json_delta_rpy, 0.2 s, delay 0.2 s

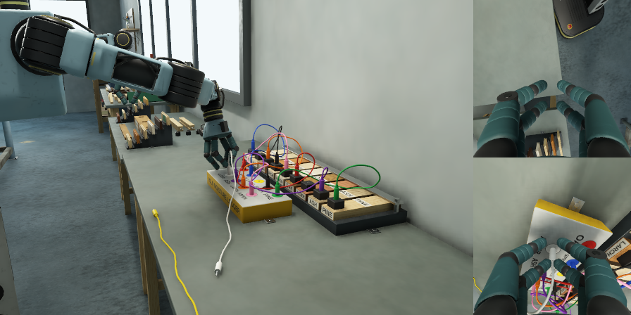R 536 -130 77, 3 -32 -95, 100 8 0, 14, tips 19 -15 131, 19 15 131, -19 9 129, -19 -9 130. L 441 370 228, -4 -8 -100, -91 42 0, 14, tips 19 15 131, 19 -15 131, -19 -15 131, -19 15 131. Base. Camera -104 -1101 419, 56 79 -27, 81 -58 -2

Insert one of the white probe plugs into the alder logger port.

{"right": {"position": {"x": -0.2, "y": -0.1, "z": -1.3}, "grip": 0.13}}
